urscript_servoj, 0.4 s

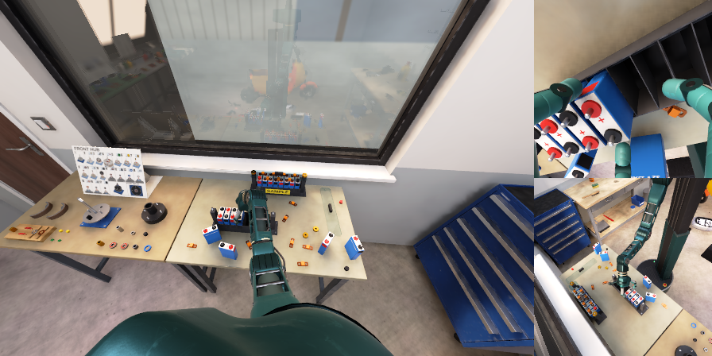R joints -43 30 67 22 -56 161, 437 413 965, -8 16 -98, -51 -85 -9, 89, tips 0 -53 152, 45 26 152, -46 27 153. Torso joints 835. Base. Head 34 46. Camera 97 46 1731, 57 39 -72, 56 -83 0
servoj([-0.7499, 0.5211, 1.1655, 0.3854, -0.9706, 2.8099])
rq_move(101)
set_thumb([0.000, -0.053, 0.152])
set_index([0.045, 0.026, 0.152])
set_middle([-0.046, 0.027, 0.153])
set_torso([0.835])
set_base([0.000, 0.000, 0.0000])
set_head([0.5991, 0.8011])

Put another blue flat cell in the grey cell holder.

servoj([-0.7553, 0.5273, 1.2908, 0.4260, -1.1643, 2.7447])
rq_move(96)
set_thumb([0.000, -0.055, 0.152])
set_index([0.048, 0.028, 0.152])
set_middle([-0.048, 0.028, 0.153])
set_base([0.000, 0.000, -0.0002])
